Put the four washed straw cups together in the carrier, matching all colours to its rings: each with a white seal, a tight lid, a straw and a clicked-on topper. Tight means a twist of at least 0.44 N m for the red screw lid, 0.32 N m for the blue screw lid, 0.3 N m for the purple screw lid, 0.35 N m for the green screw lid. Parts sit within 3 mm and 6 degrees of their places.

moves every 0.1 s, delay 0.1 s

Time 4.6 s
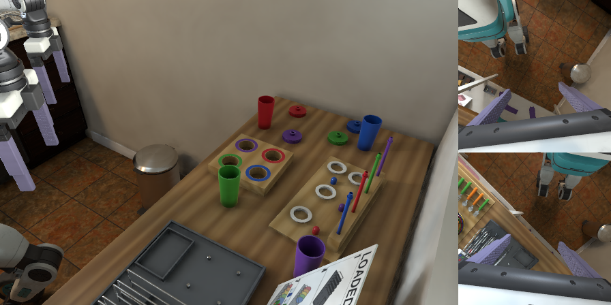C538 R402615382500600500492500600128e348582343 L366631487500600500492500600128e305580526

hold
R500498500 L500498500
R500494500e500494500 L500494500e500494500
R500488500e500487499 L500488500e500488500
R500483500e500482499 L500483500e500482501
R500479500e500480501 L500479500e500479500
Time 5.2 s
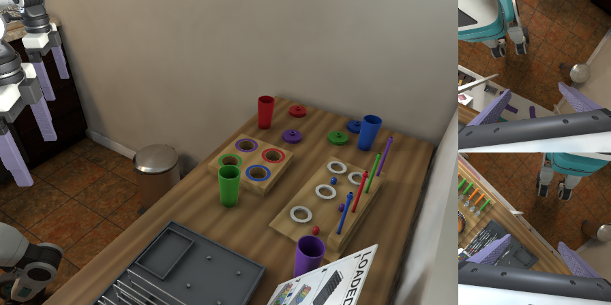C538 R402611382500600500492500600128e348580343 L366627487500600500492500600128e305578526

R500474500e500478504 L500474500e500478498
R500476500e500479503 L500476500e500479499
R500479500e500480500 L500479500e500480500
R500481500e500480499 L500481500e500480500
R500480500e500480500 L500480500e500479500
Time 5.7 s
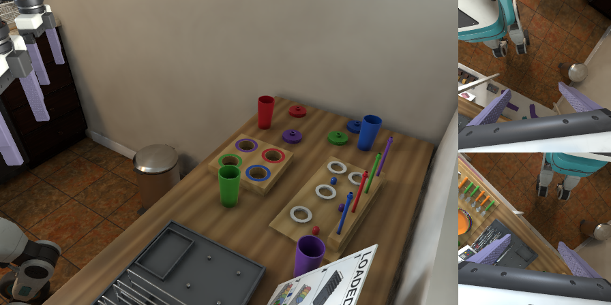C538 R402598382500600500492500600128e348568344 L366614487500600500492500600128e305566526

R500479500e500479501 L500479500e500479500
R500479500e500479501 L500479500e500479500
R500479500e499479501 L500479500e500479500
R500479500e500479500 L500480500e500479500
R500480500e501480499 L500480500e500479500
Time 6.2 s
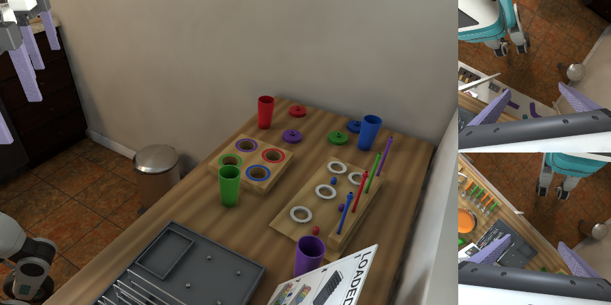C538 R402587382500600500492500600128e348557345 L366603487500600500492500600128e305555525

R500480500e500480500 L500480500e500479500
R500481500e500480499 L500481500e500480500
R500480500e500480499 L500480500e500480500
R500480500e500480500 L500480500e500480500
R500481500e500480499 L500481500e500480500
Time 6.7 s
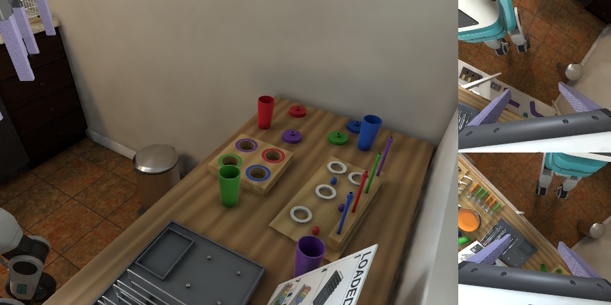C538 R402576382500600500492500600128e348546344 L366592487500600500492500600128e305544525

R500485500e500481496 L500484500e500481502
R500490500e500485495 L500490500e500486502
L500496500
hold
hold
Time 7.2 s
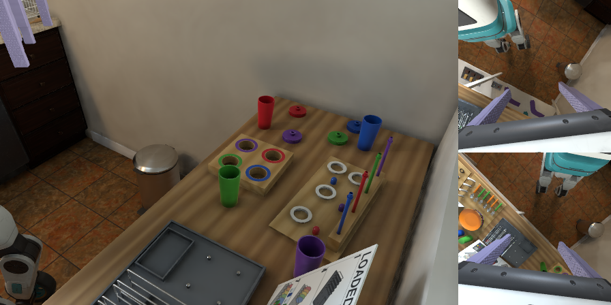C538 R402570382500600500492500600128e348537343 L366586487500600500492500600128e305535526

R500499500
hold
R501500500 L501500500500499500500
R504501499502504498500 L504504503499495499500e502505506
R509503498504508497500 L509509506499490497500e503511512
R514505497508513495500 L514515511498483495500e500512514
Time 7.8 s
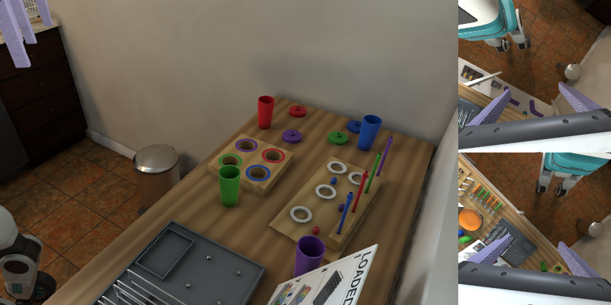C538 R403570382501600501495499600128e348538342 L367587487501600499489501599128e305536527

R519508497511519493500 L519520516496477493500
R523508496515524492500 L523527522495472492500
R524508495519527492500 L525531528495468490500
R523507495522528494500 L525533534495467488500
R520506495524527496500 L523533539496468486500
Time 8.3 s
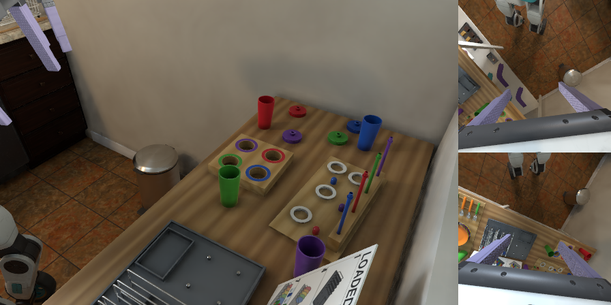C538 R414575380518596521530475592128e345541328 L378599497515599496447511584128e302544535

R515505494526527499500e484516461 L520531545499473485500
R510504492527527502500 L516528548502479484500
R503505489529525505500 L513520546505486483500
R496508485531523508500 L511512541509493483500
R484513479532519513500 L512505535512498484500e483538517
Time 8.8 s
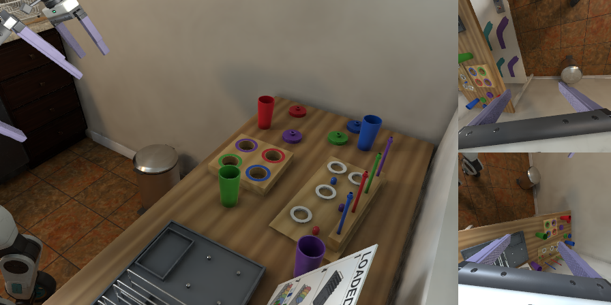C538 R421578376536578551568441544128e336552306 L388615521542590507422533553128e291559547

R474517475532516517500 L513499530513502484500e487542515
R468520473531514520500 L514493525514504484500e489538511
R467521474529512522500 L515488520515505484500e491535508
R473521477526513522500 L516484514515506484500e490522504
R480518480523515522500 L517481510515507484500e485500499
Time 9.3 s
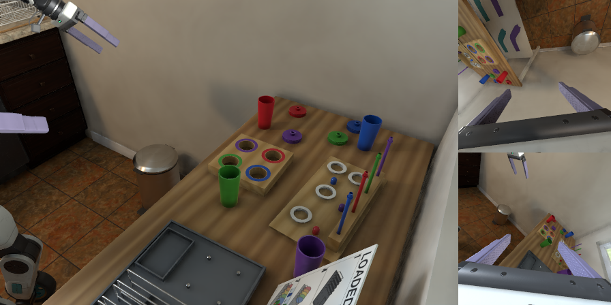C538 R407587363536551578590459486128e317579285 L395614536568570523436542564128e284580555

R483514484519515521500 L515478507515508484500e480484495
R485513486515513520500 L513477504515510484500e480482493
R486512487510512519500 L510476501515512484500
R485512488505512518500 L506478499515513486500
R486512488501512518500 L500483497515514488500
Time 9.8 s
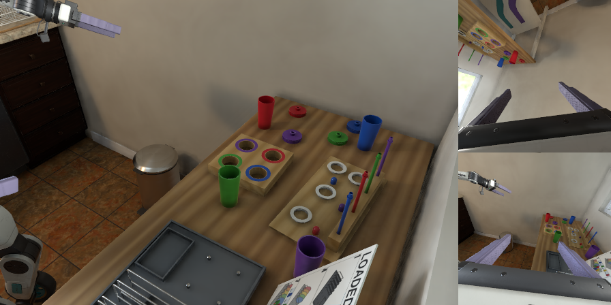C538 R398595354541539582589504454128e303600281 L403602539589538524462537585128e274575552

R487513488499511518500 L494488496514514490500
R489513489496511518500 L489495496514514493500
R491513492493512518500 L485500496514513494500
R495512497490512518500 L483504495513512495500
R498512501489511518500 L484507492512512496500
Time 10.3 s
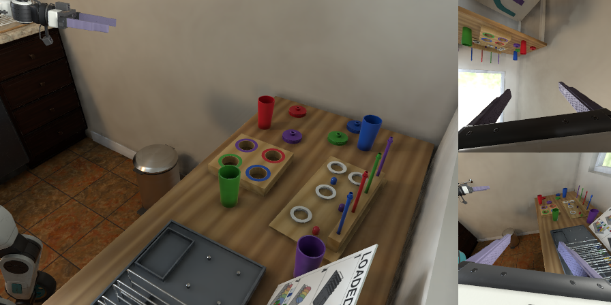C538 R391602348544556571570529434128e300603281 L399597537598517506491516598128e260574548

R500511506487511518500 L488508486513512495500
R502511510486512517500 L493506480514512493500
R503510514484512516500 L500503471516515492500
R502509516483513516500 L506501464520518491500
R502508518483514514500 L513500457525521490500
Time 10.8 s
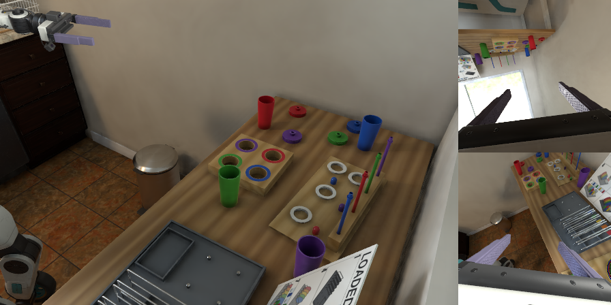C538 R391608351534583544543528414128e314585283 L394600527599507485516489598128e253590548

R501508519484514512500 L518500453529523489500
R500507518485514510500 L518502453531525490500
R499506515487512508500 L516505455531526491500
R498505512490509505500e518474523 L512507457530526491500
R498504508493506503500 L508508457530527491500
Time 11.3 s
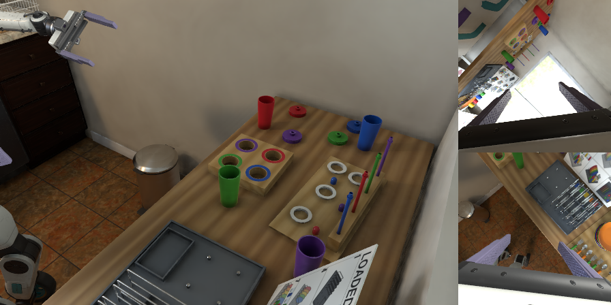C538 R392612361520597510515507401128e333563297 L402601503584508446546437562128e272597554

R499501504497503501500 L502509457529529491500
L496510457527530492500
L489511458526530493500
L483514461526530494500
L477517467528530495500
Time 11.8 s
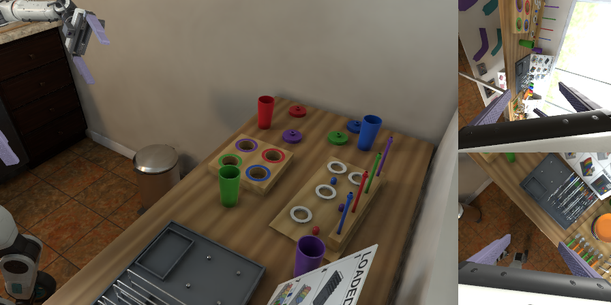C538 R391613363518598502509501400128e336558301 L402606479548534419548413492128e298591556

L473518475530529496500e535477489
L471518486532525497500e531475487
L472518498535521498500e526474486
L477515511537517498500
L483509523538512496500
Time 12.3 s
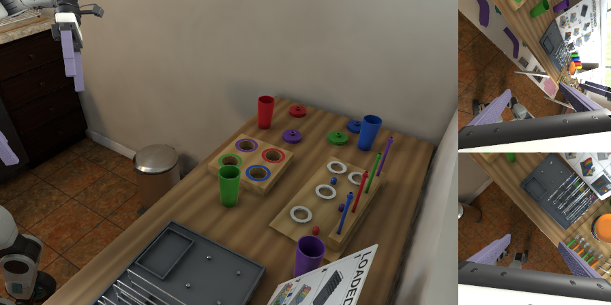C538 R391613363518598502509501400128e336558301 L388616469513577437522436426128e317580549

L490502528536507495500
L496496528531503494500
L499493523522501495500
L500493516515500496500
L500496509508500498500
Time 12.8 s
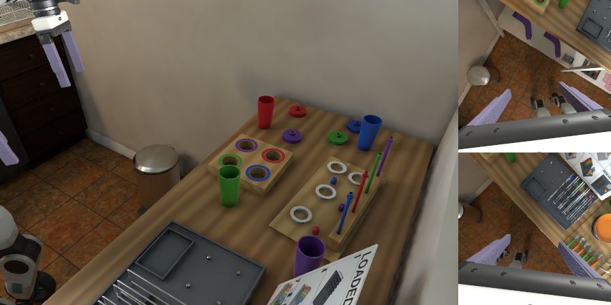C538 R391613363518598503509501400128e336558301 L383616482516598490508489401128e323567543

hold
L500500500500500500500
hold
hold
B502500504
B507500513
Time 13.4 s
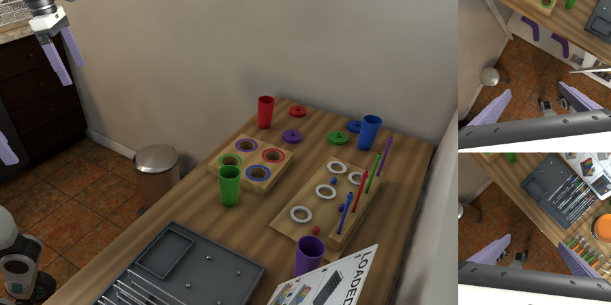C538 R391613363518598503509501400128e336558301 L383615484518598497508496400128e323566542

B513500523
L501501501 B519501532
R501501501 B524501541
L500500501 B528501550
R501500501 L500500501 B532501557
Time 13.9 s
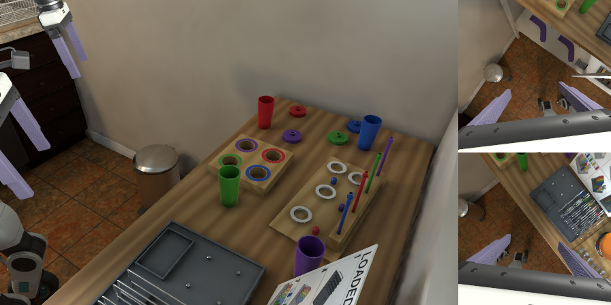C538 R406613378518598505520501402128e354559308 L384615497518598500519496402128e319566546

R501500501 B536502563
L500501501 B539503569
B541503574
B543503577
B544503579
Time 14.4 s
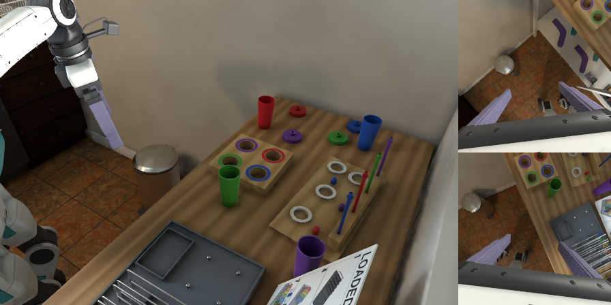C538 R432613416516598509545501411128e399558334 L380615525518598504544496410128e305566556

R500500501 L500500501 B545504580
B545504580
B544503578
B542503575
B539502571
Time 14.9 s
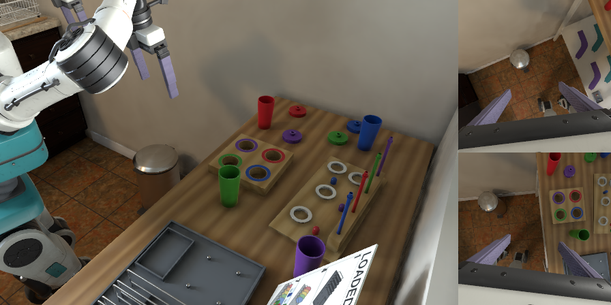C538 R450613467512598513569501428128e442558379 L367615556516598509568496427128e286566562

B536502565
B533502559
R500500499 B530502552
R500500499 L500500499 B525501545
B520500536
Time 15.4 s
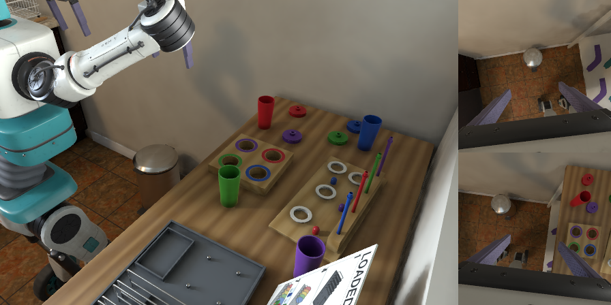C538 R452613508509598516584501446128e466558422 L352615576513598512583496445128e270566563

R500499498 B515500527
L501499499 B510500517
hold
R500500499 B502500498
B503500490
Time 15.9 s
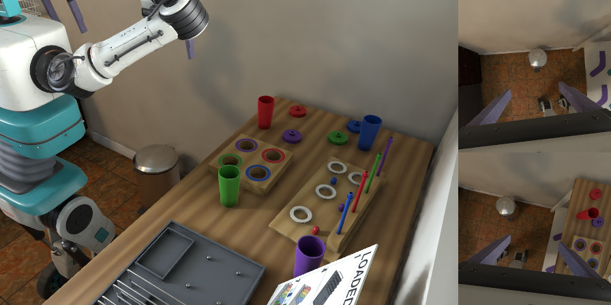C538 R451613520508598516588501452128e472558440 L346615581512598513587496451128e265566563

B506500482
B510500474
R501500500 L502500500 B513500468
R501500499 L502500500 B515499461
Le500497499 B518499454
